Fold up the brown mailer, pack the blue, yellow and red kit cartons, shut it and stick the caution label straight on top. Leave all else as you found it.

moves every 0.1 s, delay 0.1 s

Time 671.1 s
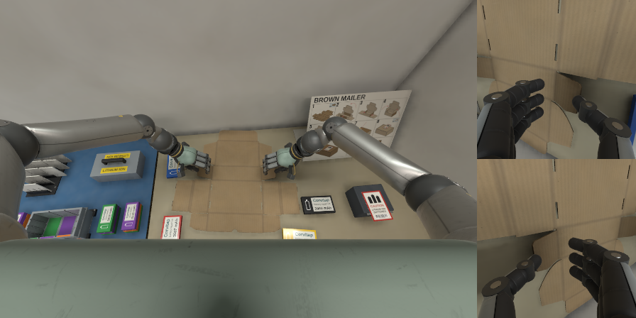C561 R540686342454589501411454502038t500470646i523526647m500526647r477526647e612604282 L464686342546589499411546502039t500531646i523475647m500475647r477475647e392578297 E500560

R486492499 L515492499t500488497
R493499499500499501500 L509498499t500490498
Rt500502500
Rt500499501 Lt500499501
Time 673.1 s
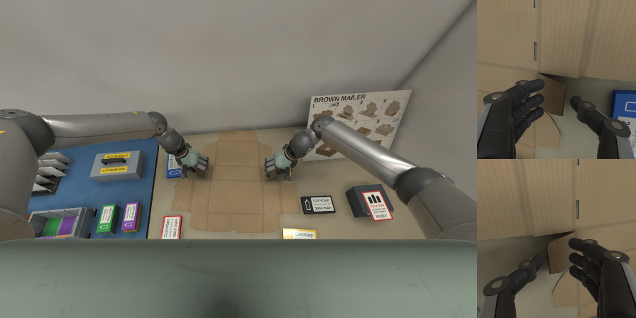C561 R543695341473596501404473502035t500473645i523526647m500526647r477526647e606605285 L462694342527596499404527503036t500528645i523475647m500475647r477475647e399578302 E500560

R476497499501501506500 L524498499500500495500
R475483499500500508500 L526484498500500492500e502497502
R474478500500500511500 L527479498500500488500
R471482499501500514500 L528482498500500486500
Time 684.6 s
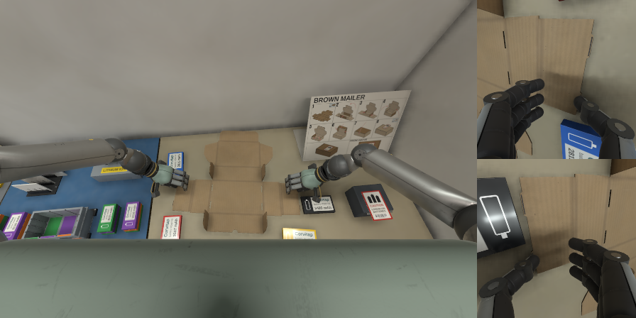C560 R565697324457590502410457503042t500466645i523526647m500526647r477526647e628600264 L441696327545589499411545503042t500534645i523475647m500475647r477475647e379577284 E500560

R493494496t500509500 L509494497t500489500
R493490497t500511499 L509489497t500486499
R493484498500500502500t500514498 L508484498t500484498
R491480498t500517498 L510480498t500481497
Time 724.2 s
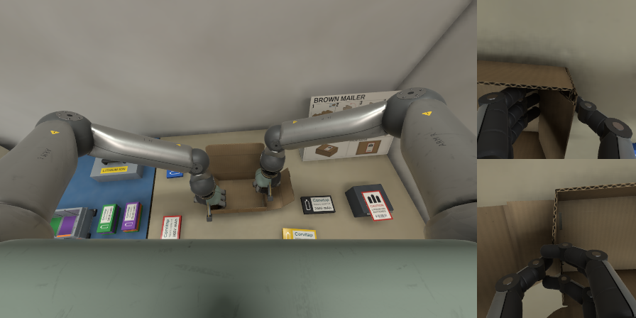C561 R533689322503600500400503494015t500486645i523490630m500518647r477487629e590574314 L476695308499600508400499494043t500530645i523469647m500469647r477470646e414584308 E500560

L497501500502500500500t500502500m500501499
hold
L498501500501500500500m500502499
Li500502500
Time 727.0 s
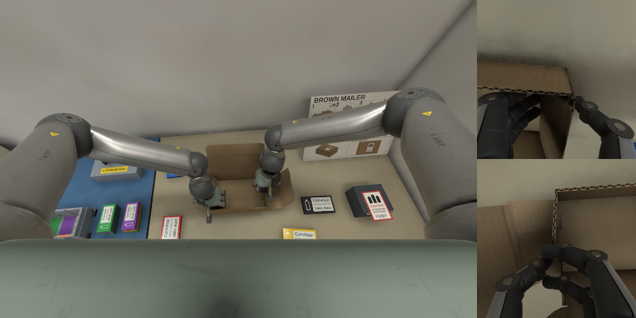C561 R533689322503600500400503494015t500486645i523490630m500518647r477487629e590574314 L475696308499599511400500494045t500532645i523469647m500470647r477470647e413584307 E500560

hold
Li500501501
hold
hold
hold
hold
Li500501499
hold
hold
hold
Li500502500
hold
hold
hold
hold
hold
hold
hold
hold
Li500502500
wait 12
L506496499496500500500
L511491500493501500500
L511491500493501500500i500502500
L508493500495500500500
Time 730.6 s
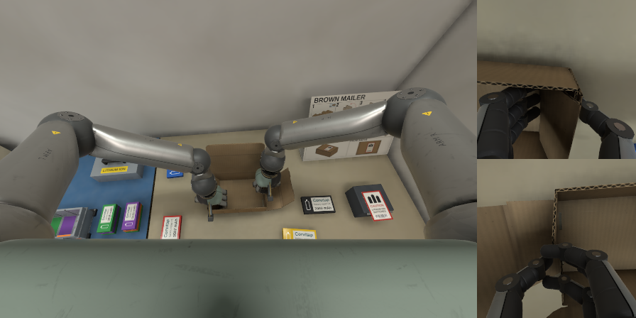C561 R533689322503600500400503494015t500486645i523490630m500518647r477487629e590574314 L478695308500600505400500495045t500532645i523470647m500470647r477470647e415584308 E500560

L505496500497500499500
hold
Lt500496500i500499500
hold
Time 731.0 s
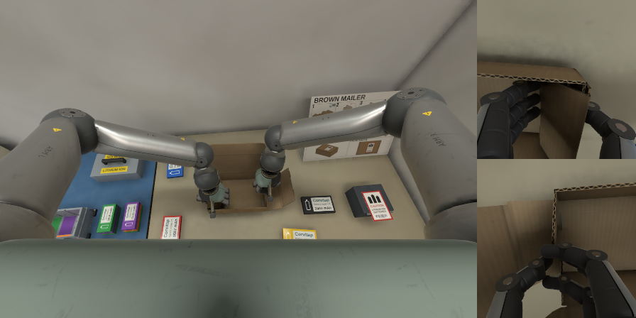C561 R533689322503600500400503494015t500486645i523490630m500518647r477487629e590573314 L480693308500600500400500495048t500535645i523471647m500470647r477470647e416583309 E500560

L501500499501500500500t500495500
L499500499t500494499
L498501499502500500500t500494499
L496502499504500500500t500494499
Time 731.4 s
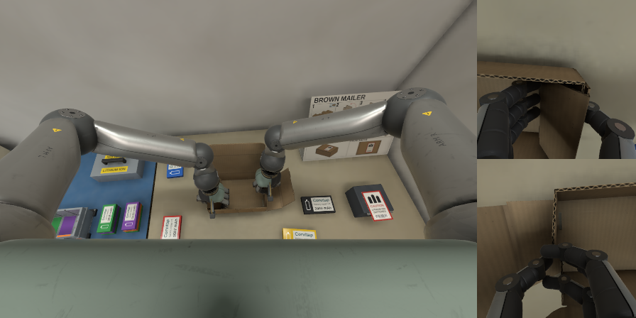C561 R533689322503600500400503494015t500486645i523490630m500518647r477487629e590574314 L479693308500600501400500495047t500534645i523470647m500470647r477470647e416583309 E500560

L495502499504500501500
L495502499504500501500
L495503499504500500500t500499500
L494503499503500500500t500502500
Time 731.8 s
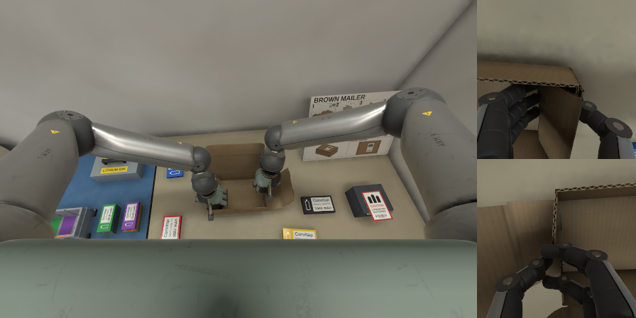C561 R533689322503600500400503494015t500486645i523490630m500518647r477487629e590574314 L477694308500600507400500495043t500530645i523468647m500469647r477470647e414584308 E500560

R502510494499500499500 L494503500503500500500
L495503500503500500500
L496503499502500501500t500502500i500502499e500499501
L498502499i500503499
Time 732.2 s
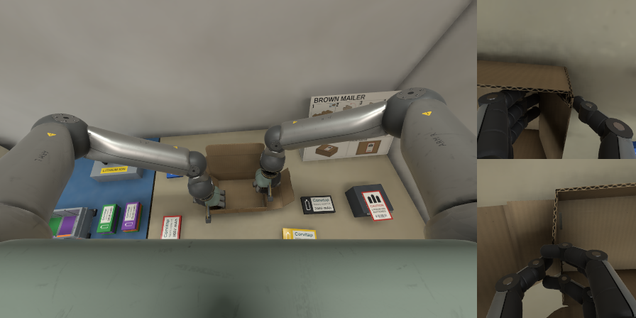C561 R533689322503600501400503494015t500486645i523490630m500518647r477487629e590574314 L475696308500599511400501495044t500531645i523468647m500469647r477470647e412584307 E500560

L500501500501500500500m500501500
L499501500
L499501500i500503500
L499502500
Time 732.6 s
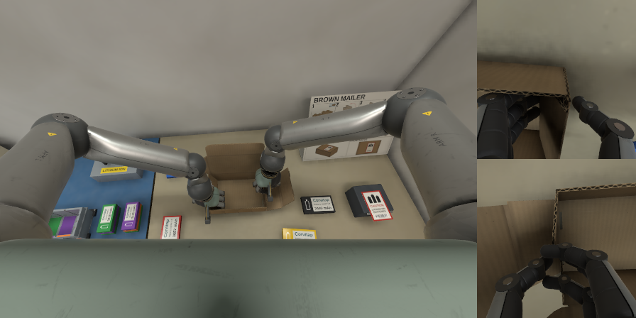C561 R533689322503600501400503494015t500486645i523490630m500518647r477487629e590573314 L475696308500599512400501495045t500532645i523469646m500469647r477470647e412584307 E500560

hold
Li500503500m500502500
hold
Li500504500
hold
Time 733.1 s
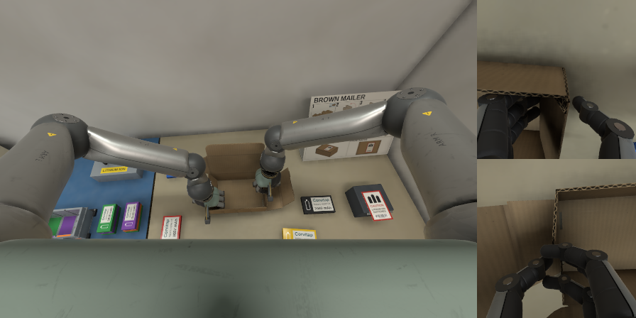C561 R533689322503600501400503494015t500486645i523490630m500518647r477487629e590573314 L475696308500599512400501495045t500532645i523469646m500470647r477470647e412584307 E500560

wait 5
Li500503500
hold
Li500503500
Li500503500
Li500503501m500501499
hold
hold
hold
hold
Lm500500501
Li500503499
hold
hold
hold
L500500499
hold
hold
Li500504499
Lm500500499
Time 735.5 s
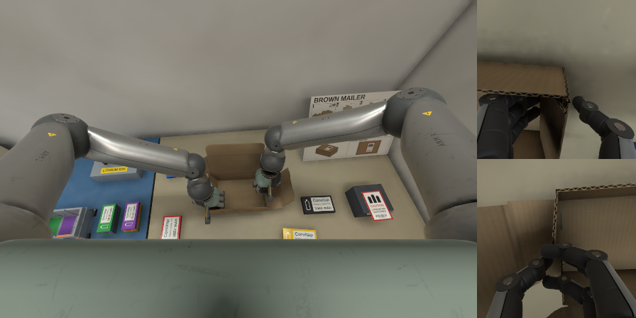C561 R533689322503600501400503494015t500486645i523490630m500518647r477487629e590573314 L475696308500599512400501495045t500532645i523469647m500469647r477470647e412584307 E500560

Lt500488500i500499500m500508500r500507501
Lt500491502i500508500m500505502r500505502
Lt500490502i500506502m500505502r500505502
Lt500489501m500505502r500505502
Lt500487499m500505501r500505501
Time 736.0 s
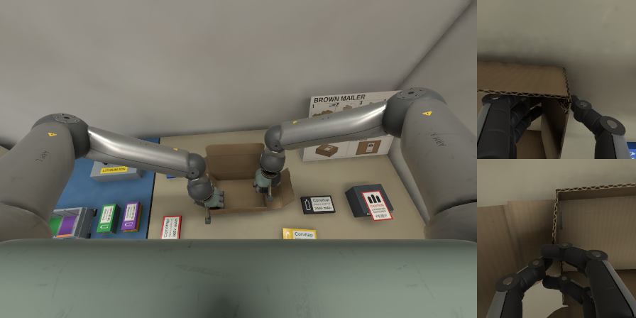C561 R533689322503600501400503494015t500486645i523490630m500518647r477487629e590573314 L475696308500599512400501495033t500523646i523472648m500472649r477473649e412584307 E500560

Lt500488498m500506501r500506501
Lt500488498m500507501r500507500
Lt500485497i500504501m500507500r500507500
hold
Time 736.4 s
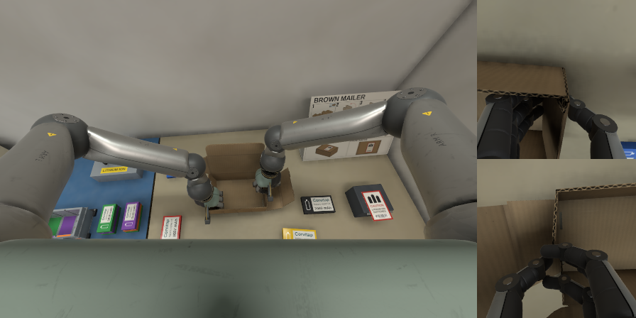C561 R533689322503600501400503494015t500486645i523490630m500518647r477487629e590573314 L475696308500599513400501495023t500515646i523473649m500474651r477475650e412584307 E500560

hold
Lt500492496i500504500
Lt500490494
Lt500489493
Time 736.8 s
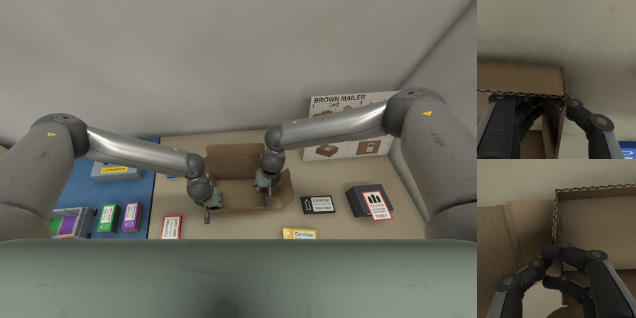C560 R533689322503600501400503494015t500486645i523490630m500518647r477487629e590573314 L474696308500599512400500495022t500513647i523473650m500474651r477475651e412584307 E500560

Lt500487492i500504500
L501501500t500483491
L501500500500500501500t500480490
L501499500
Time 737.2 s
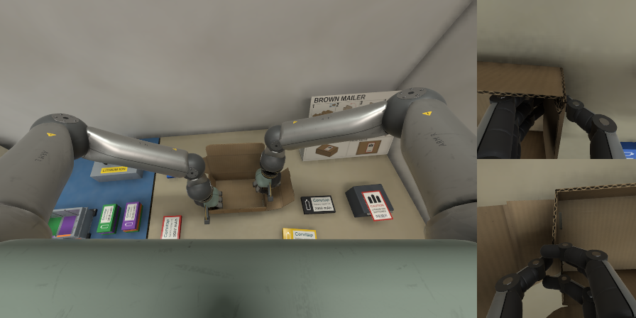C561 R533689322503600501400503494015t500486645i523490630m500518647r477487629e590573314 L474697308499599512400500495019t500512644i523474650m500475651r477476651e412584307 E500560

L501499501
L501499501
L501498501500501501500
hold
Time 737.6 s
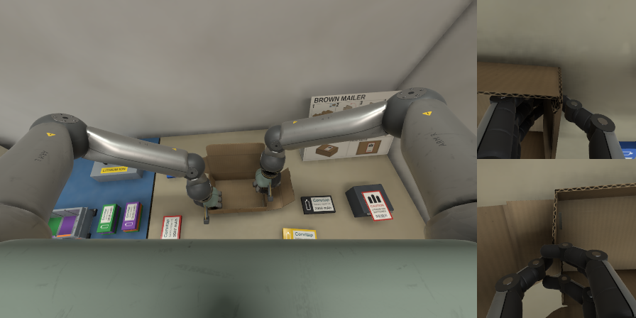C561 R533689322503600501400503494015t500486645i523490630m500518647r477487629e590573314 L473696308499599512400500496017t500510644i523474650m500475651r477476651e412584307 E500560

L502499501
hold
hold
Lt500505503i500503500
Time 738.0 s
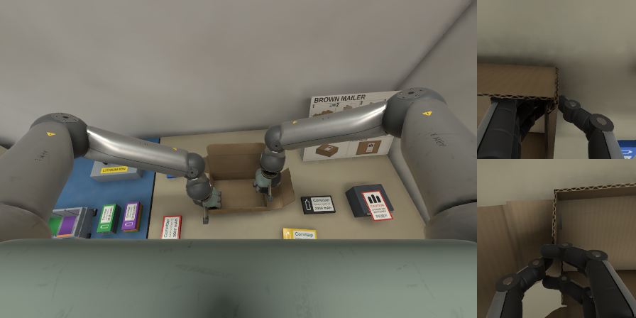C561 R533689322503600501400503494015t500486645i523490630m500518647r477487629e590573314 L473696308498599512400499497013t500507643i523475650m500476651r477477651e412584307 E500560

Lt500508505i500504500
Lt500509505
Lt500507504i500504501m500504500
Lt500501501m500504500r500504500
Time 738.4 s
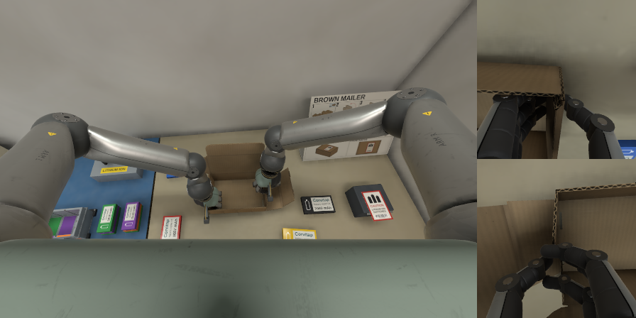C561 R533689322503600501400503494015t500486645i523490630m500518647r477487629e590573314 L474696308499599512400499496019t500515648i523478651m500479650r477480650e412584307 E500560

L499499500t500497499i500503501m500505500r500505500
Lt500489496i500515495m500512496r500511496
L500499500500500502500t500484493i500518493m500515494r500514494
L500499500500499503500t500478490i500520492m500518493r500517493
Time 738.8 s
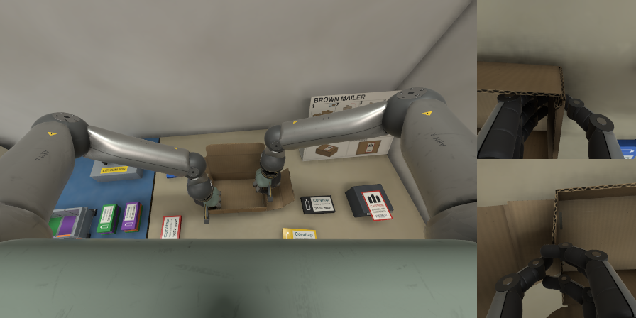C561 R533689322503600501400503494015t500486645i523490630m500518647r477487629e590573314 L474696308498599512400499496012t500512647i523482651m500483650r477483650e412584307 E500560

Lt500473485i500520491m500518492r500518492
L501499499500500502500t500474486i500518492m500517493
L502499499500500502500i500517493r500516493
hold
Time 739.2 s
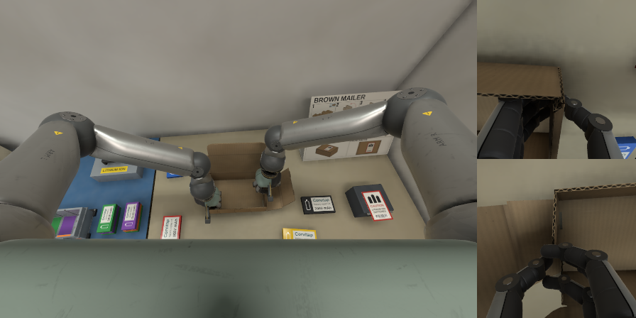C561 R533689322503600501400503494015t500486645i523491630m500518647r477487629e590573314 L474696308494599512400495496006t500509646i523486649m500486648r477486648e415584308 E500560

L502499499500500501500
hold
hold
R501499497i500501502r500502502 Lt500478488i500516494m500515494r500515494
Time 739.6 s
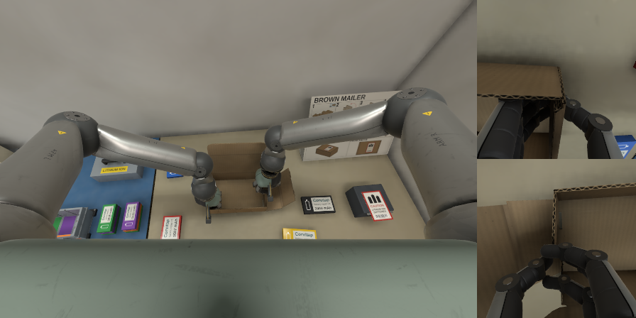C561 R533689322503600501400503494015t500486645i523491630m500518647r477487629e590573314 L474696308493599512400493496005t500509645i523486649m500486648r477486648e417585308 E500560

R499487499i500500501r500501500 Lt500480490i500514494m500514495r500513495
R492474501499500500500i500499498 Lt500482491i500513495m500513495r500512495
R483466501500500504500t500496500i500510506m500502500r500511507 Lt500483492m500512495
R469474502499501517500i500516511m500501500r500517511 Lt500484493r500511496
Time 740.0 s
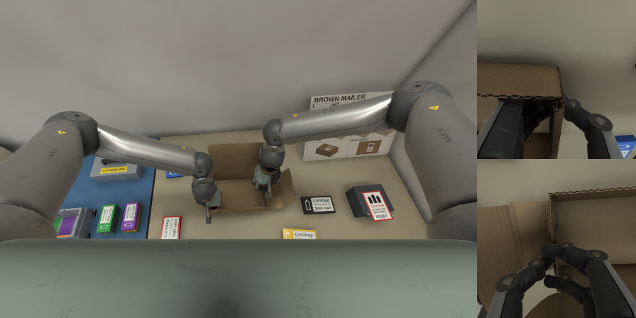C561 R530681322502600499400502494015t500486645i523491631m500519647r477489630e590570314 L474696308493599512400494496005t500509645i523485649m500486648r477486648e416584308 E500560

R456483505498501531500i500518512r500518511e536505484 Lt500485494i500512496m500511496
R449492507498501538500i500514508m500499500r500516509e537518478
R447497509499501538500i500510505m500498500r500512507e525529478 Lt500486494r500510496
R446505510499501536500m500497500e509538481
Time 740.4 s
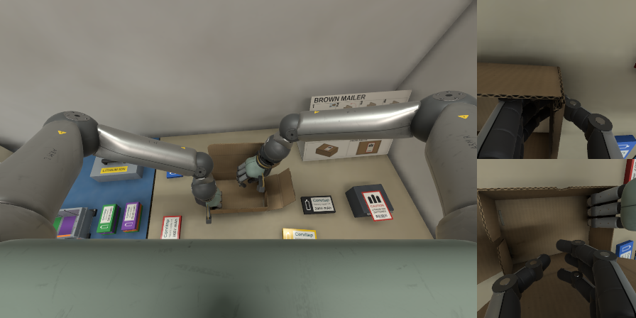C561 R509675325459591497409459496019t500482645i523510644m500519647r477509643e601572309 L474696308493599512400494496006t500509646i523485649m500486648r477486648e416584308 E500560

R446511508499500532500i500504502m500497500r500505502e494542485 Li500511496
R451515504500500525500e482540490 Lm500510496
R458516502500501518500e477533493
R468515500500501511500
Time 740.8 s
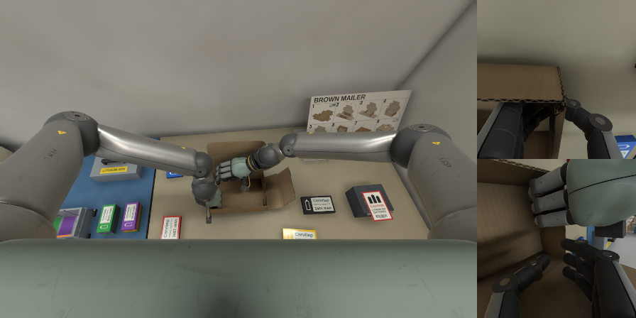C561 R487679328426567496433425497017t500482645i523515646m500516647r477515646e600588303 L474696308493599512400494496006t500509646i523485649m500486648r477486648e417585308 E500560

R478513498500500505500
R489512498501500502500
R497512499
R500508499
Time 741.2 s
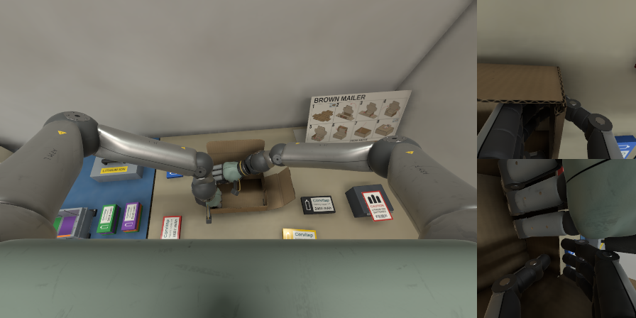C561 R479685327421561497439421497016t500482645i523516647m500516647r477516646e592596302 L474696308493599512400494496006t500509646i523485649m500486648r477486648e417585308 E500560

hold
R501502499
hold
R501502499
R503505499
R504508499i500498499
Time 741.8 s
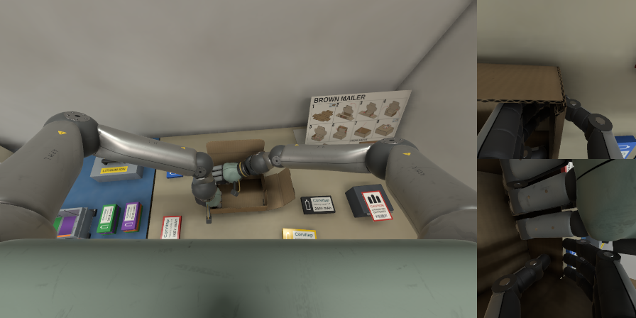C561 R479686328421561497439421496017t500482645i523517647m500517647r477516646e591597301 L474696308493599512400494496006t500509646i523485649m500486648r477486648e417585308 E500560

R505510499i500497499m500498499r500499500
R506512499499500499500i500495499m500496499
R507514500i500493499r500496500
R507516500i500491498m500492498r500494499
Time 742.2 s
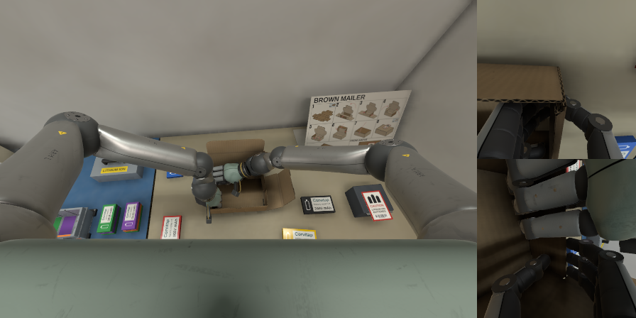C560 R480687328420559497441420496022t500482645i523522648m500522648r477521647e591598301 L474696308493599512400494496006t500509646i523485649m500486648r477486648e417585309 E500560

R507515499i500489498m500490498r500492499
Ri500486497m500488497r500489498
Ri500484496m500486497r500487497
Ri500483496m500484497r500486497
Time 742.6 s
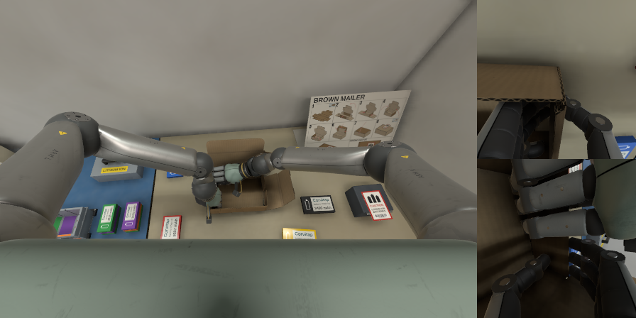C560 R480688328419559497442419496024t500482645i523524648m500523648r477523648e591599301 L474696309493599512400494496006t500509646i523485649m500486648r477486648e417585309 E500560

R506514500i500481495m500483496r500485496
R507517500i500480495m500482496r500484496
R507520500i500480494m500481495r500483495
R508523500i500478494m500480494r500482495
R509525500i500477493m500479494r500481494
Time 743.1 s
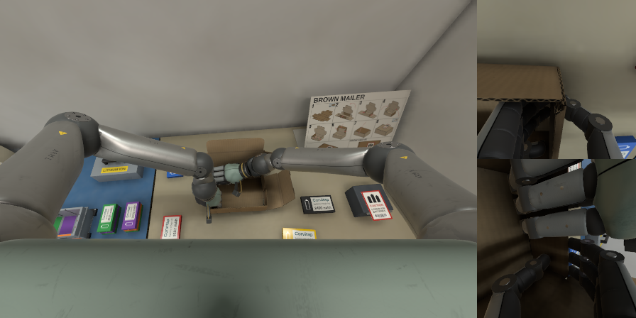C560 R479688329418557497443418495023t500482645i523523648m500522648r477522648e591599301 L474697309493599512400494496006t500509646i523485649m500486648r477486648e417585309 E500560

R510525500i500476493m500478493r500480494
R511524499i500475491m500477492r500479493
Ri500475491m500477492r500479493
Ri500477491m500479492r500481493 Lm500512495
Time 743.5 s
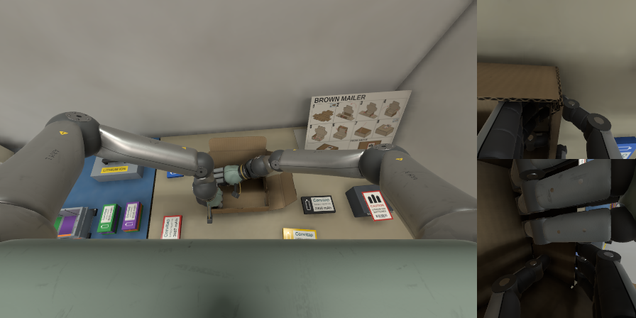C561 R479691328419559497441419496019t500482645i523518647m500518647r477518647e590601300 L475696308494599512400494496004t500507645i523485649m500485649r477485648e418585309 E500560

R512512499t500498500i500479491m500481492r500483493
R509509499t500497500i500481492m500483493r500485493
R505506500t500497500i500482492m500484493
R504503500i500484493r500487495
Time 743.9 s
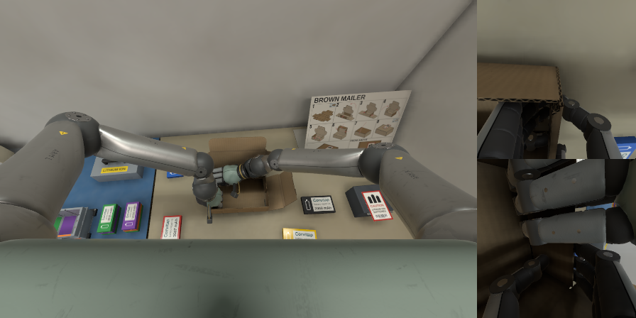C561 R478691328421561497439421496018t500479644i523515645m500515646r477515645e589600301 L475696308494599512400494496004t500507645i523485649m500485648r477485648e417585309 E500560

R504499499i500486494m500488495r500489495
R504494499i500488495r500491496
R505490499t500501501i500490495m500492496r500493496
R505487499i500492496m500494497r500495497
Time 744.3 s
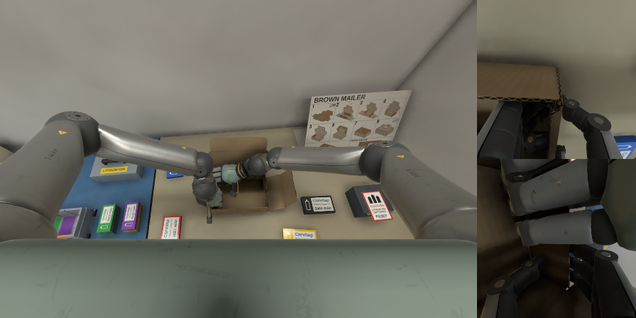C561 R478689328421562497438421497017t500477645i523511645m500512645r477512644e589599301 L475696308494599512400494496004t500507645i523485649m500485648r477486648e417585308 E500560

R505485500t500503501i500494497m500496498r500497499
R505484500499498500500i500496497m500498498r500499499e505487507
R506484501499497499500t500505500i500498498m500499499r500500499 L496504498499499501500
R505488501t500507499i500499498m500500499r500502500
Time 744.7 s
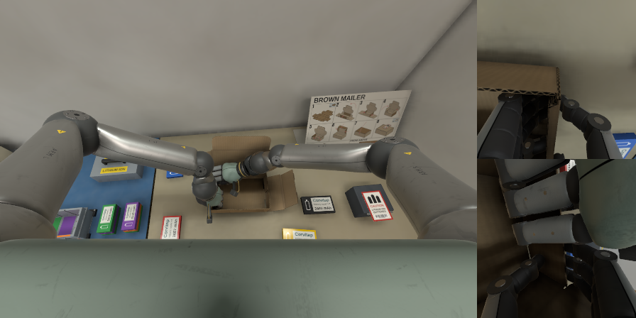C561 R479685327422562497438422496020t500474646i523511645m500512644r477512644e592597302 L475694308494599513400495496004t500507645i523485649m500485648r477485648e417584308 E500560

R504493501t500508499i500500499m500501500r500502501
Rt500503499i500506502m500506502r500506502
Rt500500499i500508503m500507503r500506502
Ri500507503m500506502
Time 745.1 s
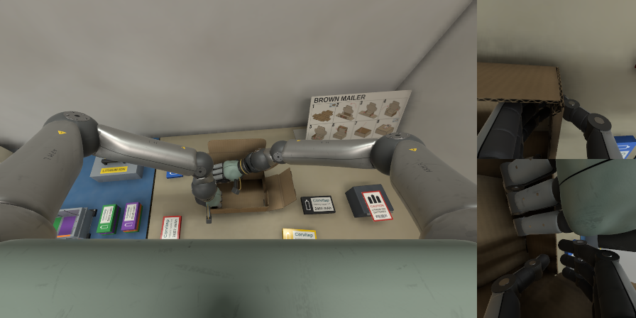C561 R480682328422562496438422496016t500481645i523513644m500514645r477515645e593594302 L474696308493599511400494495004t500507645i523485649m500485648r477486648e417584308 E500560

R500502500499500500500r500503501
R501505501499501501500
R501508500
R501509499i500501500
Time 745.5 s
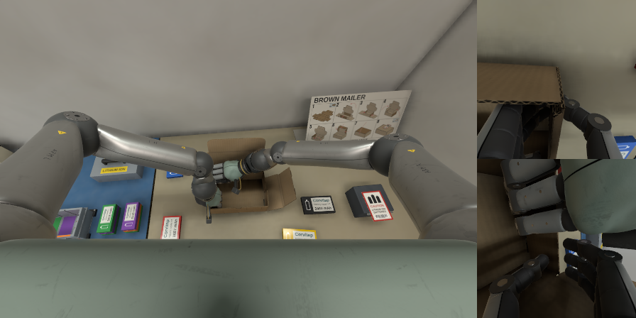C561 R480684328421562496438421497021t500480645i523518647m500518646r477519646e592595302 L474696308493599511400494495004t500507645i523485649m500486648r477486648e417584308 E500560

R500506498500500500500
R500502499
hold
hold
R501496499t500503500m500501500r500497500
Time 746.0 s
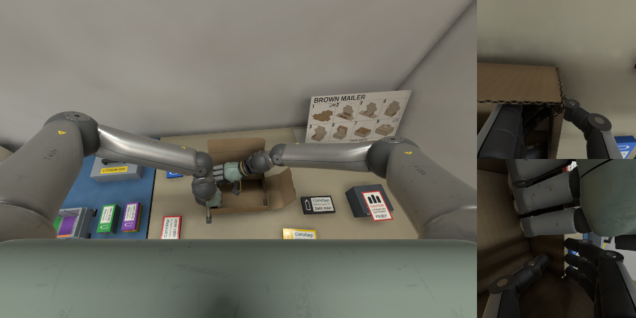C561 R480686328421562496438421497022t500480645i523520647m500519646r477519646e592596302 L474696308493599511400494495004t500508645i523485649m500486648r477486648e417585308 E500560

R501493499t500503499i500498499m500499500r500499500
R501494500t500506498i500496499m500497499r500497499
R501496500t500510497i500494499m500494499r500496499
R501499499t500500501i500500501m500499500r500499500
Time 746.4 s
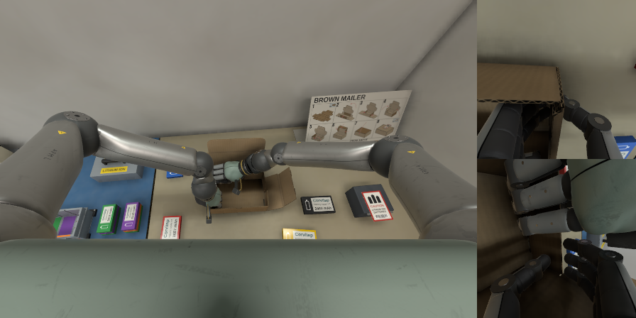C561 R481684328421562496438421497017t500483644i523518646m500518646r477517646e593596302 L474696308493599511400494495004t500508645i523485649m500486648r477486648e417584308 E500560

R501501499i500501501r500501501
R501504499i500500501m500500501r500501501
R500506499i500499500
hold
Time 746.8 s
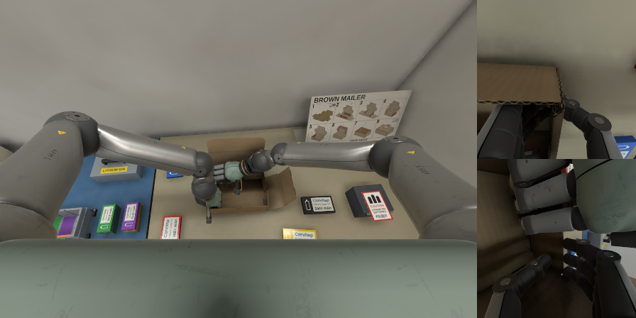C561 R481685328421562496438421497016t500483645i523518647m500517646r477517647e593596302 L474696308493599511400494495004t500508645i523485649m500486648r477486648e417584308 E500560

hold
R501506499r500499500 Lm500510497r500510497
R503509499i500497499
R504511499
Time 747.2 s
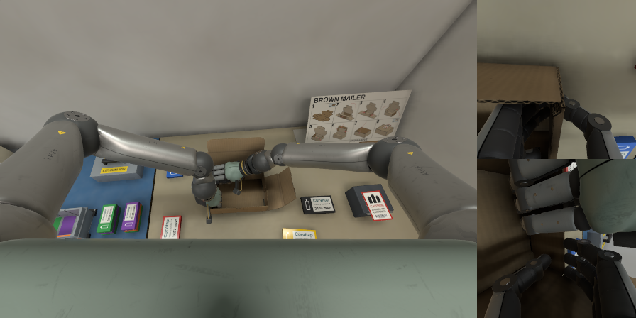C561 R481686329421561496439421497018t500483645i523519647m500518647r477517647e592597301 L474696308493599511400494495004t500508645i523485649m500486648r477486648e417585308 E500560

R505513499i500495499
R505515499i500493499m500495499r500496499
R505517499i500490499m500493499
R505516499i500488498m500490498r500493499
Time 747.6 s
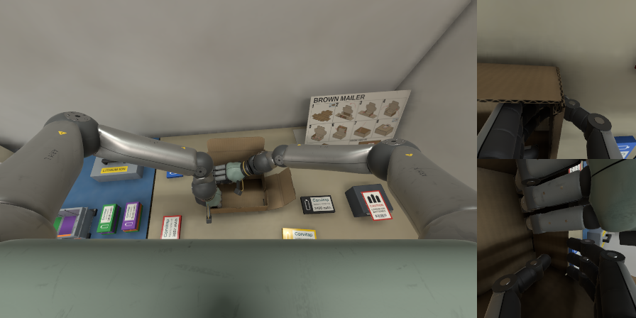C560 R482687329420560496440420497022t500483645i523524648m500522648r477521648e592597301 L474696309493599512400494495004t500508645i523485649m500486648r477486648e416585309 E500560

Ri500485497m500488498r500491498
Ri500483496m500486497r500489498
R502514499i500481495m500485496r500487497
Ri500480495m500484496r500486497
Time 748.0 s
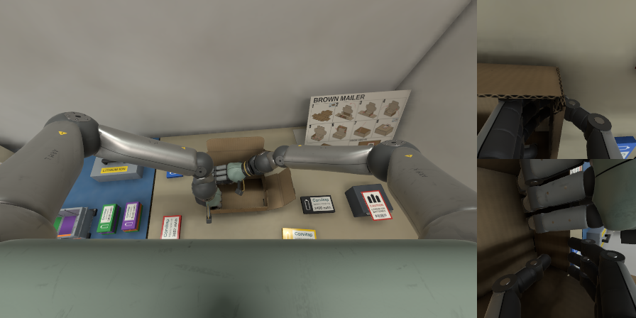C560 R482687329419559496441419497023t500483645i523524649m500523648r477522648e592598301 L474696309493599512400494495005t500508645i523485649m500486648r477486648e416585309 E500560

R503517499i500479494m500483495r500485496
R503520499i500479494m500482495r500485496
R505523499i500478493r500484495 Lt500486493i500510496
R506525499i500477492m500480494r500483495
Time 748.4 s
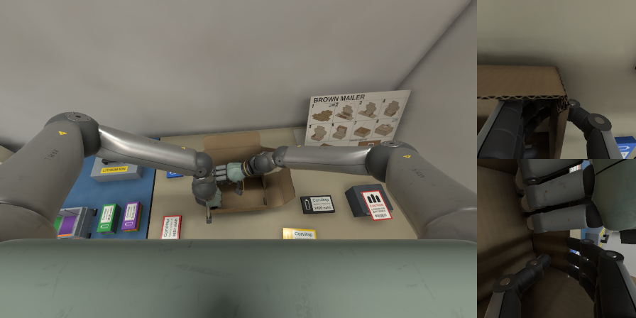C560 R481688329418557495443418496022t500483645i523523648m500522648r477522648e592599301 L474697309493599512400494495005t500508646i523485649m500486648r477487648e416585309 E500560

Ri500475492m500479493r500481494
R507524499i500474491m500477493r500479494
Ri500473490m500476492r500478493
Ri500472489m500475491r500477492
Ri500470489m500474491r500476492
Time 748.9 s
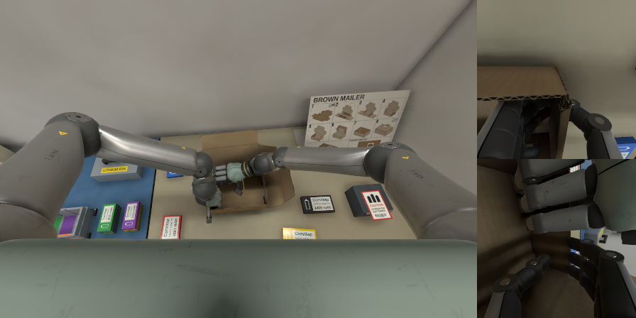C560 R481688330417556495444417496023t500483645i523523648m500523648r477523648e591599301 L474697309493599512400494495005t500508646i523485649m500486648r477487648e417585309 E500560

R508524499i500469488m500473490r500475491 L500498500
R509524499i500469488m500472490r500474491 L499499500
R510525500i500468487m500471489r500474490 L499500500
Ri500469487m500471489r500474490 L499500500
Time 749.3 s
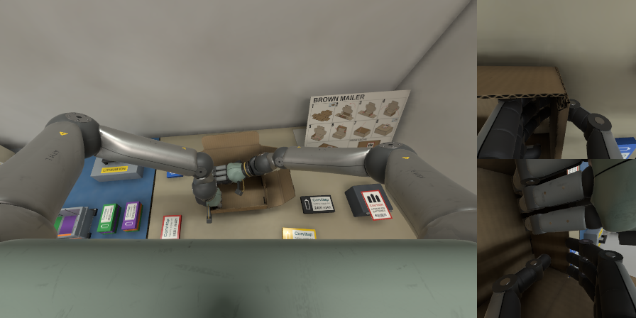C560 R481688330417556495444417496020t500483645i523521648m500521648r477521648e591599301 L474697309493599512400494495005t500508646i523485649m500486648r477487648e417585310 E500560

R509527500i500469486m500472488r500474489 L499501500
R509527500i500469486m500472488r500474490 L499502500
Ri500469485m500472488r500474489 L498502500
Ri500469485m500472488r500474489
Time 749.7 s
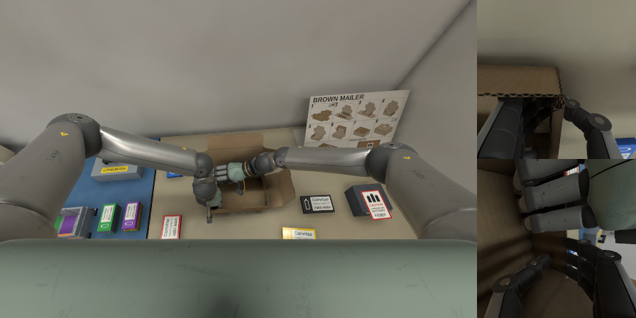C560 R482687330417555495445417496018t500483645i523518647m500518647r477518647e592599302 L474698310493599512400494495004t500508645i523485649m500486648r477487648e417586310 E500560

Ri500469485m500472488r500474489
Ri500469485m500472488r500474489
Ri500469485m500472488r500474489 L499501501
Ri500469485m500472488r500474489
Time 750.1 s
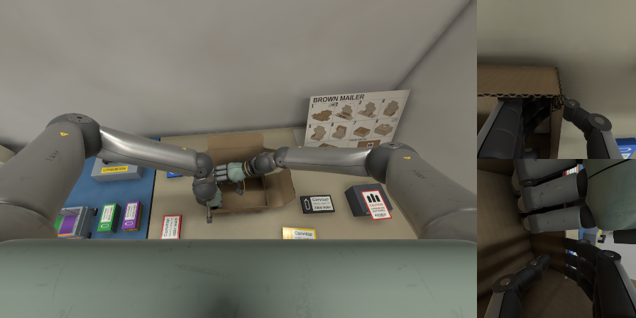C560 R482687330417555495445417496017t500483645i523517647m500517647r477517646e592599302 L474697310493599512400494495004t500508645i523485649m500486648r477487648e417586310 E500560

Ri500469485r500474489 L499501501500500500500
Rm500472488
hold
hold
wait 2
